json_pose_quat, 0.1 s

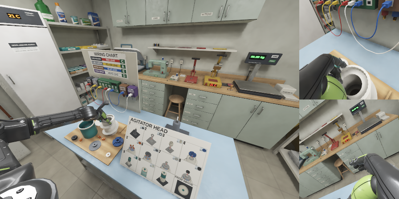R 441 -365 470, 40 83 -38, 90 -44 -4, 96, tips 15 -12 123, 21 106 124, 4 106 125, -13 107 122, -28 104 102. L 473 541 141, 36 -20 -91, -49 -87 -1, 57, tips 15 2 125, 15 -98 125, 6 -43 69, -10 -40 62, -21 -39 56. Base. Camera 102 37 650, 77 35 -53, 41 -91 0
{"right": {"position": [0.441, -0.365, 0.470], "rotation": [0.307, -0.713, -0.429, -0.463], "gripper": 0.096, "thumb": [0.015, -0.012, 0.123], "index": [0.021, 0.106, 0.124], "middle": [0.004, 0.106, 0.125], "ring": [-0.013, 0.107, 0.122], "little": [-0.028, 0.104, 0.102]}, "left": {"position": [0.473, 0.541, 0.141], "rotation": [0.051, 0.945, -0.249, 0.207], "gripper": 0.057, "thumb": [0.015, 0.002, 0.125], "index": [0.015, -0.098, 0.125], "middle": [0.006, -0.043, 0.069], "ring": [-0.010, -0.040, 0.062], "little": [-0.021, -0.039, 0.056]}, "base": [0.000, 0.000, 0.000]}

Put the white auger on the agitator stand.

{"left": {"rotation": [0.052, 0.945, -0.249, 0.206], "gripper": 0.043, "thumb": [0.017, -0.041, 0.121], "index": [0.017, -0.055, 0.123], "middle": [0.006, -0.043, 0.066], "ring": [-0.010, -0.040, 0.058], "little": [-0.021, -0.040, 0.053]}}
